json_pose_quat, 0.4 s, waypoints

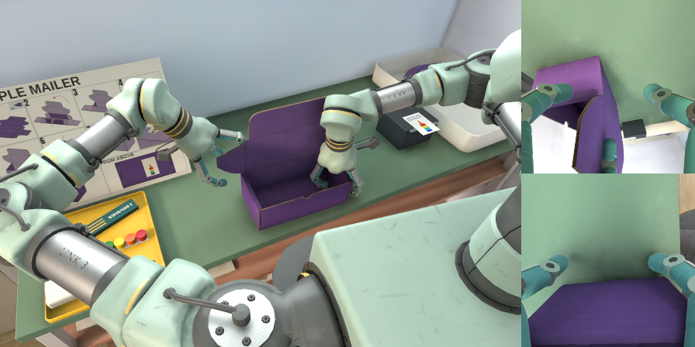R 465 -108 17, 9 -14 -99, -85 51 -15, 76, tips 0 -56 147, 49 27 147, -22 14 143. L 500 159 122, 4 -58 -82, 92 33 -19, 83, tips 0 50 147, 44 -25 146, -42 -22 147. Base. Camera -54 231 665, 67 -18 -73, -26 -97 0
{"right": {"position": [0.465, -0.108, 0.017], "rotation": [0.004, -0.490, 0.868, -0.084], "gripper": 0.076, "thumb": [0.000, -0.056, 0.147], "index": [0.049, 0.027, 0.147], "middle": [-0.022, 0.014, 0.143]}, "left": {"position": [0.500, 0.159, 0.122], "rotation": [0.186, 0.525, 0.795, -0.240], "gripper": 0.083, "thumb": [0.000, 0.050, 0.147], "index": [0.044, -0.025, 0.146], "middle": [-0.042, -0.022, 0.147]}, "base": [0.000, 0.000, 0.000]}

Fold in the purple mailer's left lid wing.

{"right": {"position": [0.464, -0.109, 0.011], "rotation": [-0.002, -0.488, 0.868, -0.089], "gripper": 0.101, "thumb": [0.000, -0.055, 0.147], "index": [0.048, 0.028, 0.147], "middle": [-0.057, 0.034, 0.147]}, "left": {"position": [0.541, 0.117, 0.123], "rotation": [0.303, 0.551, 0.758, -0.173], "gripper": 0.086, "middle": [-0.045, -0.028, 0.146]}, "base": [0.000, 0.000, 0.001]}
